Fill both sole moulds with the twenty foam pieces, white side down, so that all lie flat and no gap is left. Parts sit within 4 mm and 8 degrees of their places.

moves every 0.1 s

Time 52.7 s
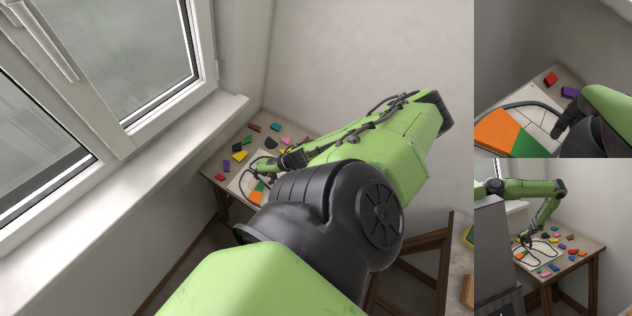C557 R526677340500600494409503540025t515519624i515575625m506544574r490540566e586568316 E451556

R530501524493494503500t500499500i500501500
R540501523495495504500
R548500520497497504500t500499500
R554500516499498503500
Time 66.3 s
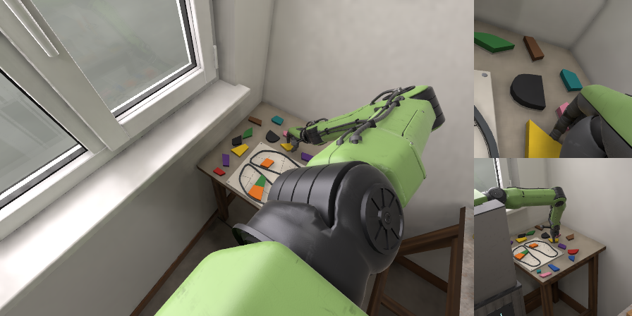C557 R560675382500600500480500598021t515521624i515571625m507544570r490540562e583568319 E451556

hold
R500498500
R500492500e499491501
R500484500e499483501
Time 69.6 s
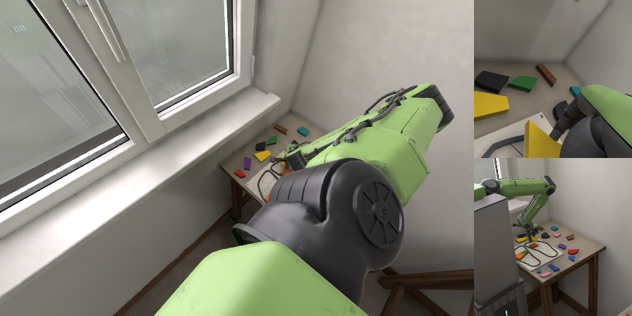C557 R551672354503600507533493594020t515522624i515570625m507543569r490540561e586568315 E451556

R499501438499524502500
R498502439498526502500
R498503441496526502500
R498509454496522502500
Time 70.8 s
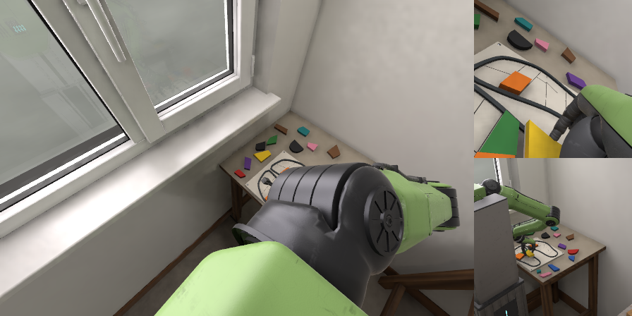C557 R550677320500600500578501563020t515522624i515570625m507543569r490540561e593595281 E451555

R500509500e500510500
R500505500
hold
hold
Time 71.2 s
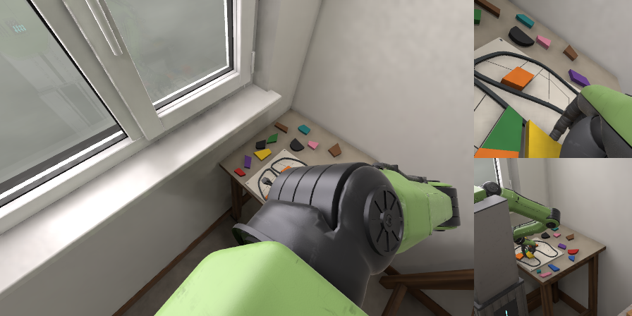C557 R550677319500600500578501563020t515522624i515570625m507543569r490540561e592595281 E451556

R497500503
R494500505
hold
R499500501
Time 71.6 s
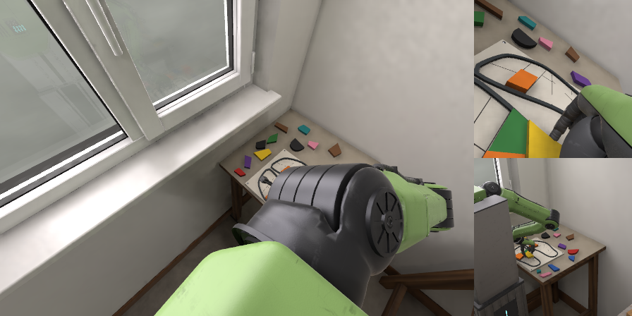C557 R549677321500600500578500563020t515522624i515570625m507543569r490540561e592596281 E451556

hold
hold
R500501500
R499504500e500505500
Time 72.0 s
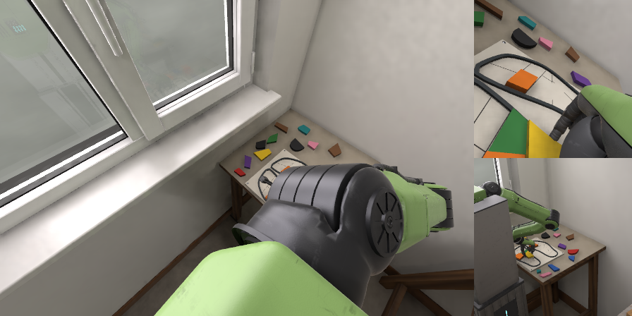C557 R549677321500600500578500563020t515522624i515570625m507543569r490540561e591596281 E451556

R499505500e500507500
hold
hold
hold
Rt500503500i500498500
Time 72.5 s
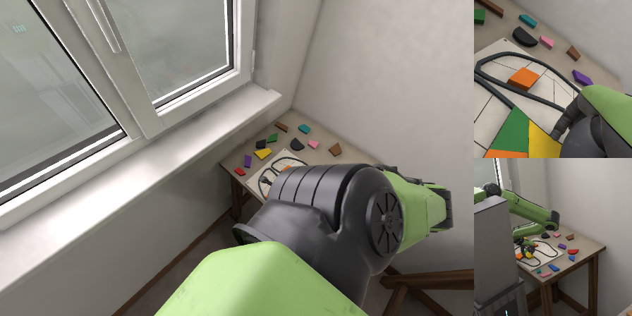C557 R549677321500600500578500563020t515521624i515570625m507543569r490540561e591597281 E451556

Rt500501500i500501500
Rt500498500i500502500
Rt500497500i500503500
Rt500496500i500503500
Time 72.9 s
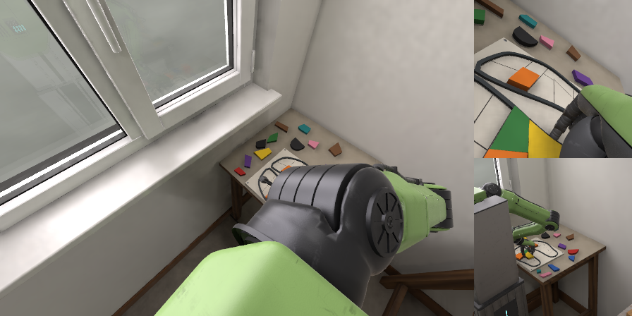C557 R549677321500600500578500563024t515519624i515573625m507543569r490540561e591597281 E451556

Ri500504500
Rt500498500m500500502r500500501
Ri500502500m500500503r500500503
Rm500500504r500500504
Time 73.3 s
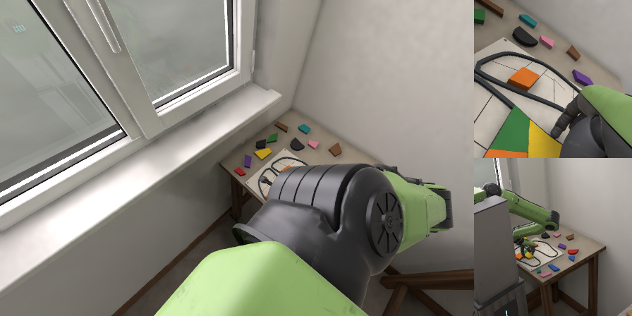C557 R549677321500600500578500563028t515517624i515576625m507543571r490540563e591597281 E451556

Ri500501500
Rm500500502r500500502
hold
hold
R499492500501500499500
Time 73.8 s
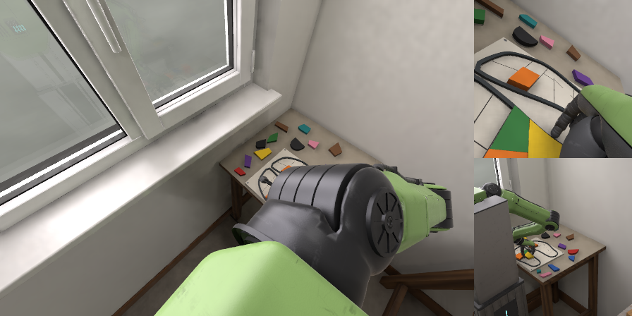C557 R549676321500600500578500563028t515517624i515577625m507543574r490540566e591597281 E451556

R497484503503498499500
R487483514504493502500
R475487526504489504500t500496500i500504500
R466493537505487506500t500493500i500506500
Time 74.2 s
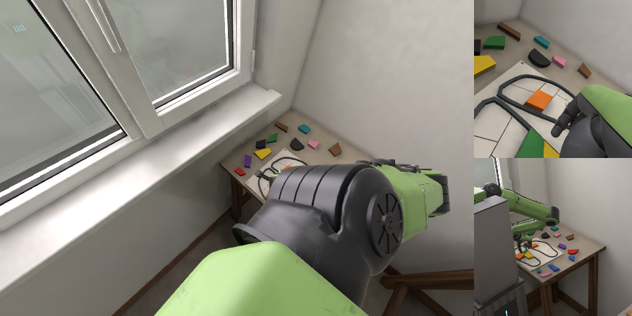C557 R543670327497600505571499570030t515516624i515578625m507543574r490540566e591594287 E451556

R461498544505486507500t500496500i500503500
R459501546505485507500t500491500i500509500
R460501546505485507500
R460501546506485508500
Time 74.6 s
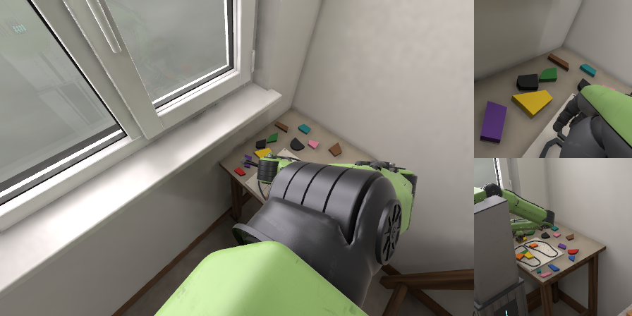C557 R523670349484598510552500585045t515505625i515589625m507543574r490540566e584601293 E451556

R462502545506485508500
R469510538505487507500
R478516528503490505500
R489511515502494503500
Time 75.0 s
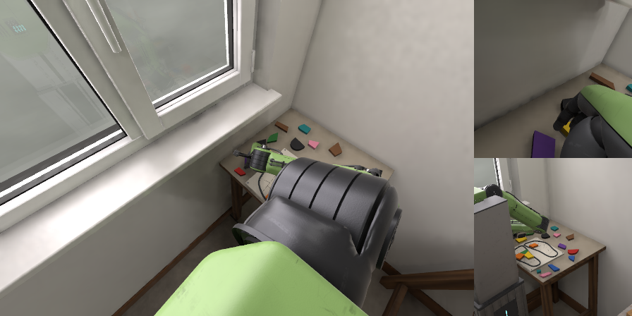C557 R510675364473596512536499593047t515504624i515589625m507543574r490540566e575610295 E451556

R497503505501498501500
R501500501
hold
R500501501
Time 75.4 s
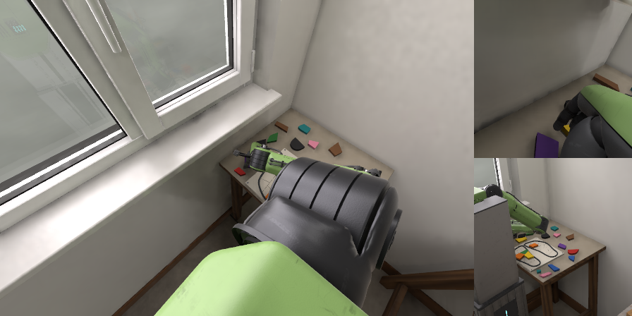C557 R510676364473595512536498593047t515504624i515589625m507543574r490540566e574610295 E451556

R500508501499500500500
R500514501
R500511501499500500500
hold
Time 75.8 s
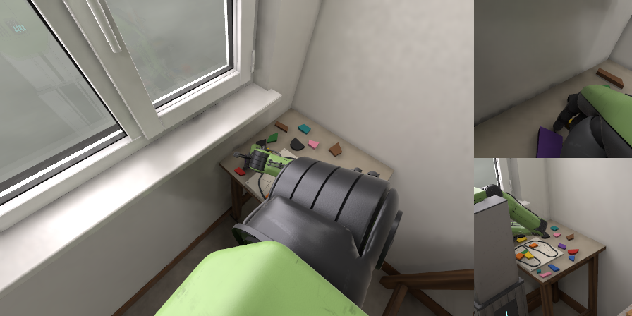C557 R510680365473596510535500594047t515504624i515589625m507543574r490540566e572613294 E451556

hold
Rt500504500i500496500
Ri500495500
Rt500504500i500495500
Rt500504500i500495500
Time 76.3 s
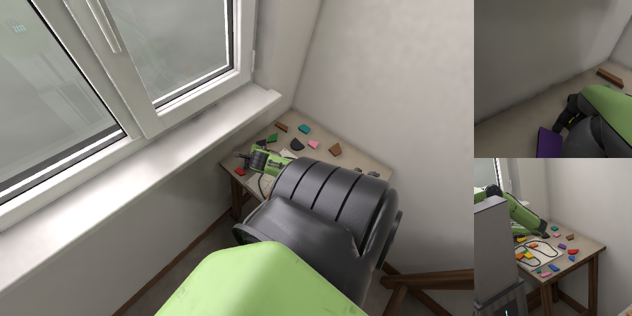C557 R510680365473596510535500593041t515508624i515585625m507543574r490540566e572613294 E451556

Rt500504500i500495500
Rt500504500i500495500
Rt500499500i499500500
R500500500t500503500i500496500m500500499r500500499
Rm500500497r500500497
Rt501504500i501495500
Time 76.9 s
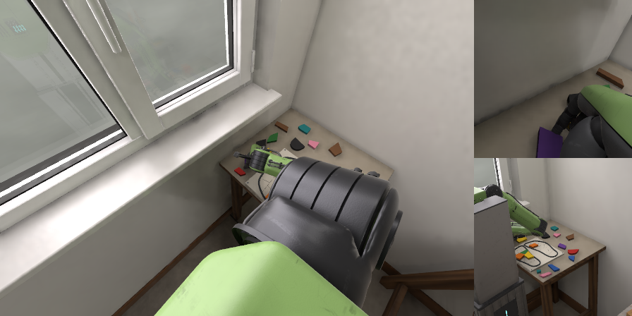C557 R510680365473596510535500594036t515510624i515580625m507543572r490540564e572613294 E451556

Rt500505500m500500497r500500497
Rm500500497r500501498
Rr500501498
R500499500
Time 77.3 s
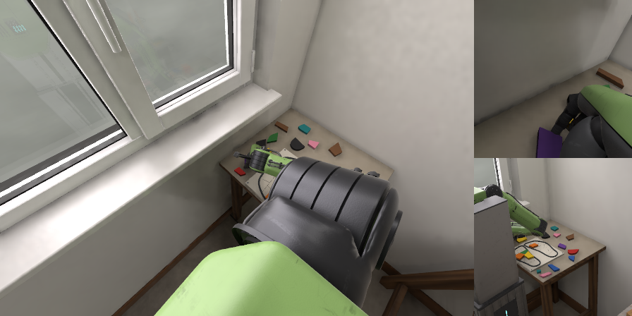C557 R510680365473596510535500593035t515511625i515580626m507543569r490541561e572613294 E451556

R500492500501500500500
R501484498502501500500
R507478491501506500500
R515477481500511500500t501504500i500495500
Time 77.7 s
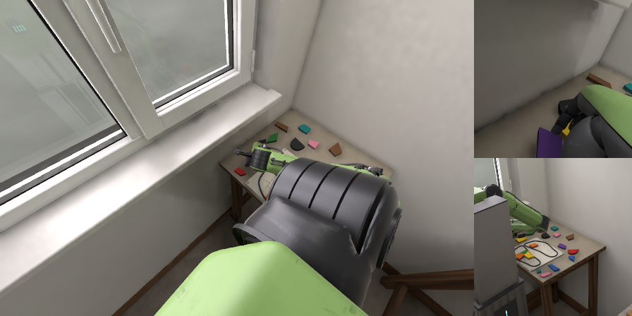C557 R512672362473595513541499591035t515511625i515580626m507543569r490541561e576608296 E451556

R524482471498518500500
R532488464497524500500
R536489460498525500500
R535488460500524500500
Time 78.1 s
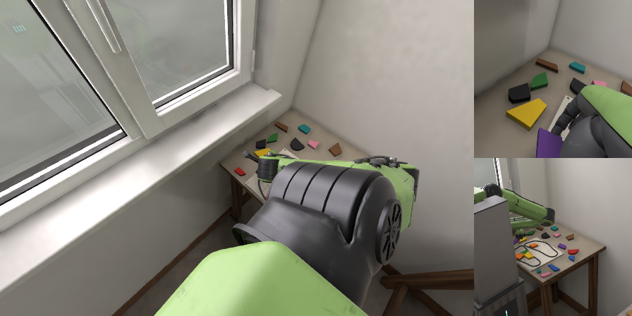C557 R526666347478596519569501572035t515511625i515579626m507543569r490541561e584599295 E451556

R531489464500522500500
R525492471501518499500
R514496483500510499500
hold
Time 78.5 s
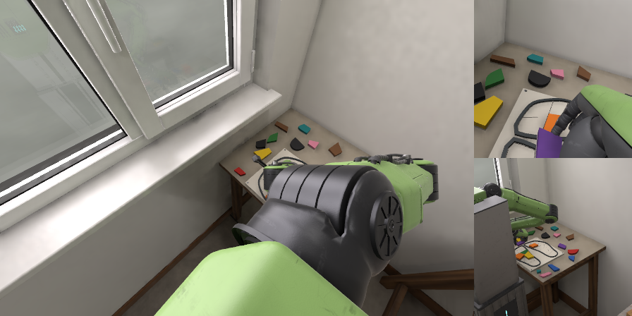C557 R535663337483595524583500556035t515511625i515579626m507543569r490541561e589593294 E451556

hold
hold
R500501500
R500505500e500506500
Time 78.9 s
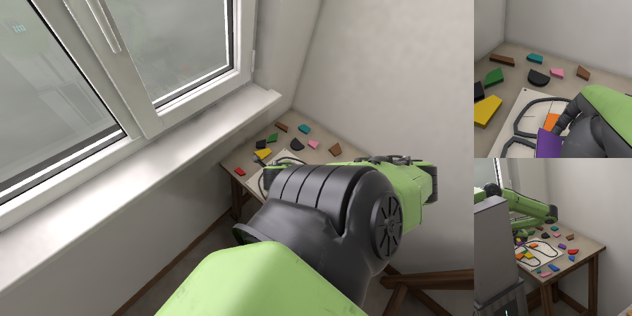C557 R535663337483596524583500556035t515511625i515579626m507543569r490541561e589593293 E451555

R500513500e500514500
R500520499e500520499
R499523499e500523499
R499522499e500523500
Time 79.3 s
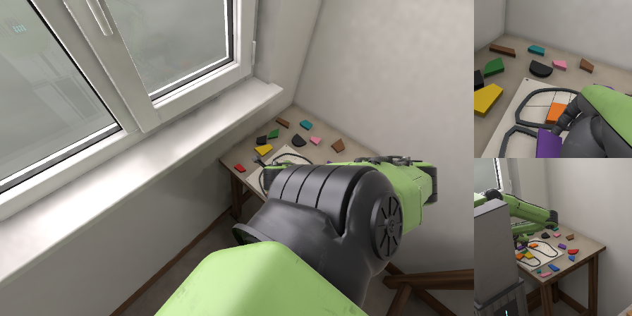C557 R535664337483596524583500556035t515511625i515579626m507543569r490541561e589592293 E451555

R500516500e500518502
R500507500e500509502
hold
R500500500
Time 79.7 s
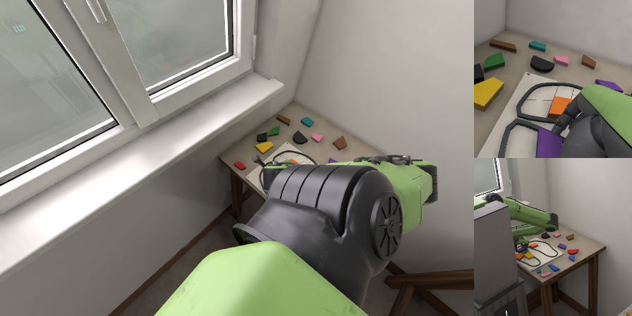C557 R535663337483596524583500556035t515511625i515579626m507543569r490541561e589594293 E451556

hold
hold
R503500499
R506500498501500500500
hold
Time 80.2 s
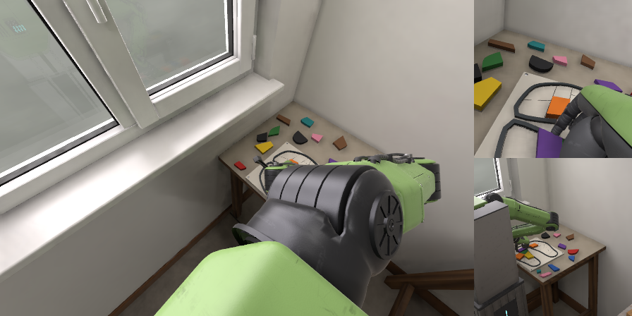C557 R536663337483595525583500556035t515511625i515579626m507543569r490541561e590591294 E451556

hold
R500500500
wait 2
R500503500e500504499
R500505500e500507499
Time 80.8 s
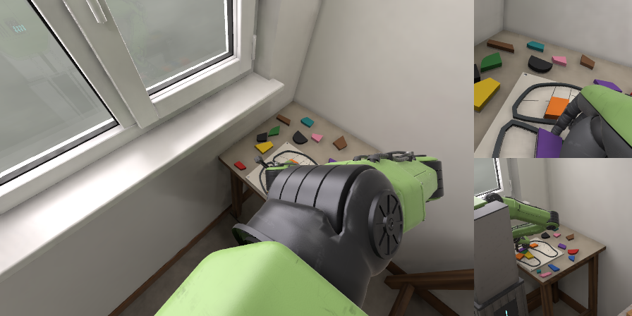C557 R537663337483595525583500556035t515511625i515579626m507543569r490541561e590591294 E451555

R500505499e500506499
hold
R500501500
hold
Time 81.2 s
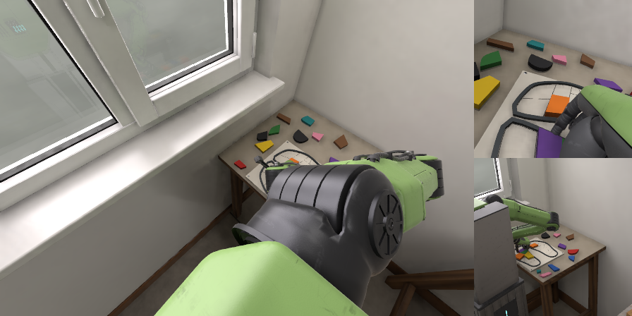C557 R537662337484595525583499556035t515511625i515579626m507543569r490541561e590591295 E451556

hold
Ri500497500
Rt500501500i500499500
Rt500499500i500501500
Rt500498500i500502500
Rt500497500i500504500
Rt500496500i500505500
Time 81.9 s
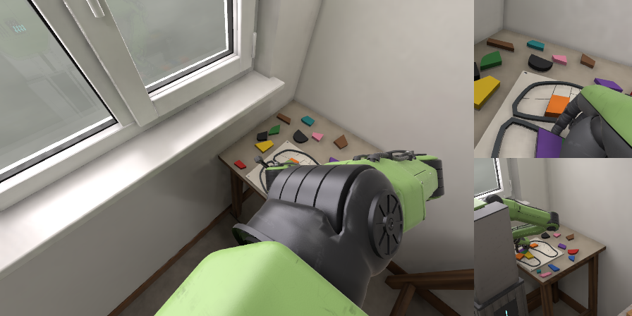C557 R537662337484595525583499556039t515508625i515581626m507543569r490541561e590591295 E451556

Rt500495500i500508500m500500503r500499502
Rt500499500i500505500m500500504r500499504
Rm500500504
Rm500500503r500500503
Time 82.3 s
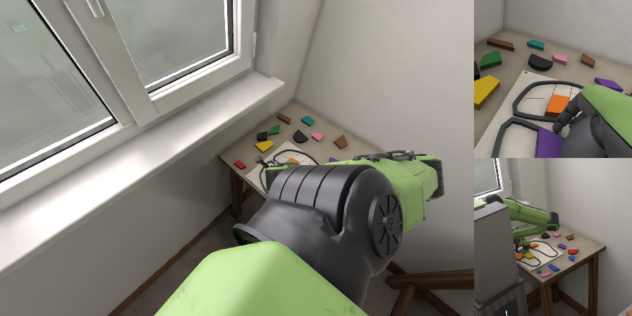C557 R537663337483595525583500556044t515506625i515587626m507543573r490540565e590591294 E451556

hold
hold
R500497500e499499498
R500491500e499493499
R500485500e500486499
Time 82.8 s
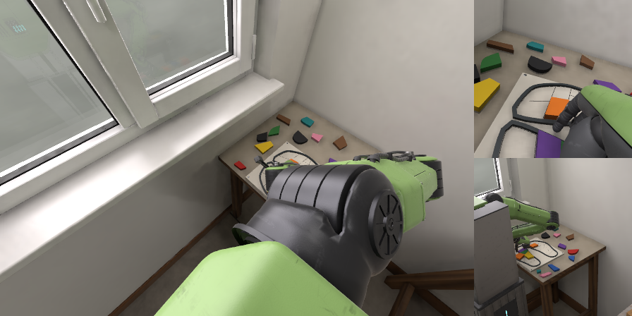C557 R537663337484595525583500556044t515507625i515587626m507543574r490540566e590592294 E451556

R500484500500500500500e500484499
R500488500e500488499
hold
hold
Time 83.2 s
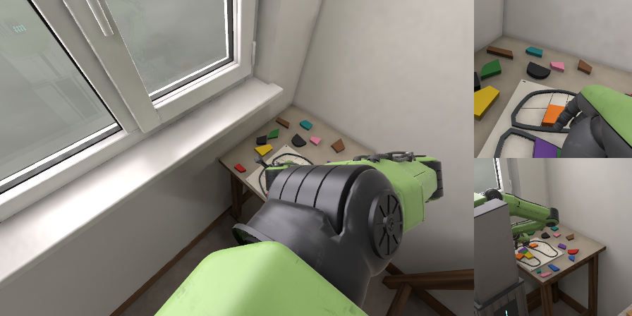C557 R537663337484595525583500556044t515507625i515587626m507543574r490540566e590591294 E451555

hold
hold
hold
R500496499e500496500
R500488500e500489500
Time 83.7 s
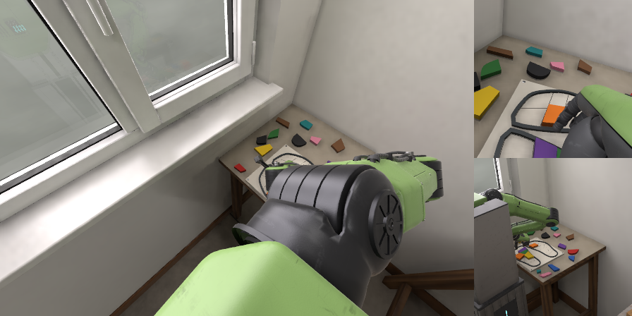C557 R537663337484595525583500556044t515507625i515587626m507543574r490540566e590591294 E451556

R500481500e500481500
R500478500e500479500
R500481500e500480499
R500487500e500487499
